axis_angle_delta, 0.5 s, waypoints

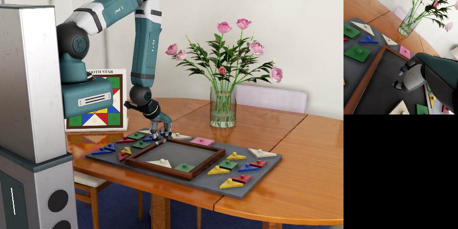R 446 20 784, 0 7 -100, 100 -9 0, 10, tips 15 29 124, 16 65 125, 7 42 72. Base. Camera -628 -1034 1338, 70 65 -29, 68 -73 -1

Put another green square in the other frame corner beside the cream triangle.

position: 3.5 14.2 -1.4; rotation: -0.03 0.01 1.00 19.4; gripper: 1.0; thumb: 0.0 0.0 0.0; index: 0.0 -0.1 0.0; middle: 0.0 0.1 0.2
base: 0.0 0.0 0.0
